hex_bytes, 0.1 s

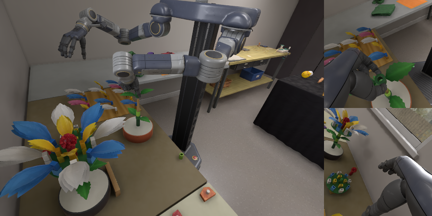R -391 261 767, -5 94 -34, -16 -34 -93, 96, tips 15 -12 123, 21 106 124, 4 106 125, -13 107 122, -28 104 102. L -83 374 654, 34 92 18, 46 1 -89, 11, tips 15 -29 124, 15 -64 126, 7 -46 62, -10 -43 56, -22 -42 51. Base. Camera 625, 5 57 82, 100 -9 0

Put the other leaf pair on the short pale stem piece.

8008008008008008000008008008008008008008008008008008008008008008007E780084382280D7F1FFF800800800800800800800800800800800800800800800800800800
